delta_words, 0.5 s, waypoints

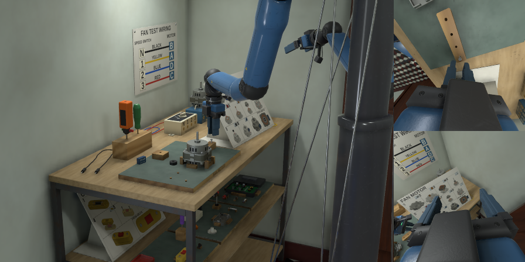R 424 309 2238, -43 42 80, 88 0 47, 94. L 68 626 2075, 0 100 0, -57 0 82, 19. Base. Camera 713, 0 29 96, 100 0 0

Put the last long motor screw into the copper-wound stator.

R right 0 L left 1 down 24 near 1 B500500500
